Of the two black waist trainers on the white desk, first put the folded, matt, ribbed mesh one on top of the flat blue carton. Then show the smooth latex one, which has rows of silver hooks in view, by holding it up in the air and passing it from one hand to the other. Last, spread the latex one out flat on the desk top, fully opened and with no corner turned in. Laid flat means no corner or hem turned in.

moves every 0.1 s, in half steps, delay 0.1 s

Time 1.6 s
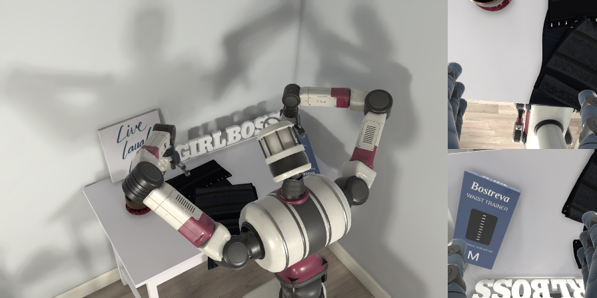C543 R557844635500600500415500447126t500425645i523574647m500574647r477574647e633781611 L440845582500600500585500553126t500576645i523426647m500426647r477426647e433769505

hold
R500494500 L500494500e511486500
R501480497e499470485 L501480497e536454500
R503464497503500501500e497448475 L503462497503500501500e555428499
R502452495e496434472 L503448497e565418502
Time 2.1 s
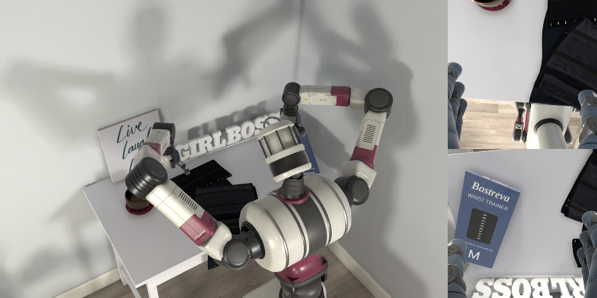C543 R557841635500600500415500448126t500425645i523574647m500574647r477574647e633779610 L440843582500600500585500553126t500576645i523426647m500426647r477426647e436765505

R501446496e492428471 L501444497e566420506
R500446500500500500500e490428472 L500448500e563428509
R499452503e490434474 L498452501e552438509
R501454502e490440478 L500454500e545446507
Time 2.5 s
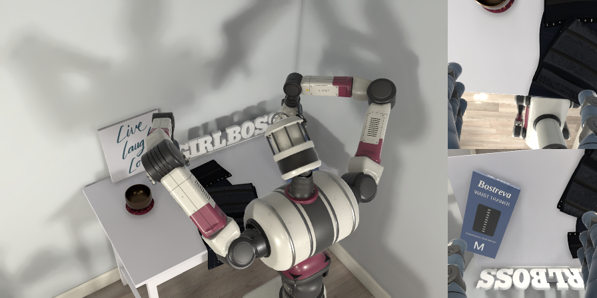C543 R557829634499600501415500448126t500425645i523574647m500574647r477574647e631764604 L440830581500600501585500553126t500576645i523426647m500426647r477426647e450748506

R500460500e491446482 L500460500e535454509
R498460501e490448484 L498462501e533456509
R499460503e490448484 L499462503e531458510
R501462502e491452486 L501462502e529460509
